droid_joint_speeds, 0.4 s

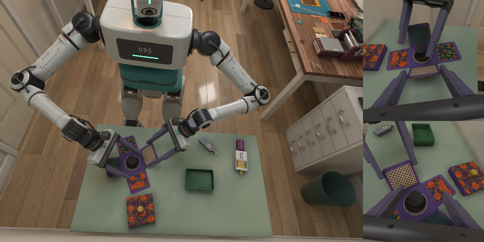R joints 65 40 -70 101 -92 57 -25, 500 -15 49, 15 67 -73, 97 -22 0, 97. L joints 46 56 -57 125 -108 51 -5, 441 65 53, 33 -67 -67, -90 -44 0, 82. Torso joints 304. Base. Camera 730 111 861, -49 7 -87, -6 99 11

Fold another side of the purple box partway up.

[0.14, -0.20, -0.14, 0.09, -0.73, 0.10, 1.23, 0.24, 0.00, 0.00, 0.00, 0.00, 0.00, -0.01, -0.01, 0.38, 0.000, 0.000, 0.000, 0.000]
